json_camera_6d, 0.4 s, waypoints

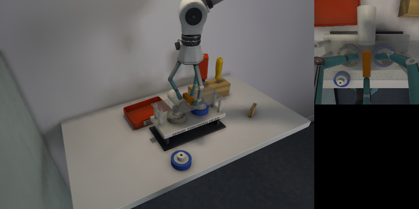R 115 -28 779, 5 81 58, 100 1 -10, 54, tips 0 -28 200, 24 14 199, -39 22 199. Base. Camera 586, -4 -81 -58
{"arm": {"position": [0.115, -0.028, 0.779], "rotation": [0.084, -0.583, 0.808, 0.995, 0.012, -0.095], "gripper": 0.054, "thumb": [0.000, -0.028, 0.200], "index": [0.024, 0.014, 0.199], "middle": [-0.039, 0.022, 0.199]}, "base": [0.000, 0.000, 0.000]}

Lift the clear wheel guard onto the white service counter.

{"arm": {"position": [0.115, -0.028, 0.779], "rotation": [0.084, -0.583, 0.808, 0.995, 0.012, -0.095], "gripper": 0.038, "thumb": [0.000, -0.018, 0.201], "index": [0.016, 0.009, 0.200], "middle": [-0.033, 0.019, 0.199]}, "base": [0.000, 0.000, 0.000]}
